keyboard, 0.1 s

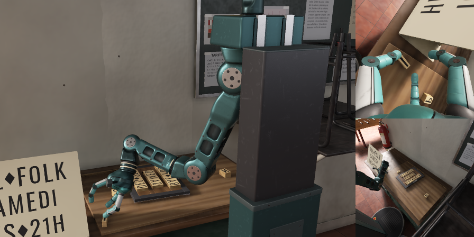R -263 683 1231, -61 79 -5, -45 -28 85, 68, tips 0 -42 153, 37 21 152, -37 21 152. Base. Camera 765, 0 28 96, 100 -1 0

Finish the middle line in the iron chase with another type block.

> a1
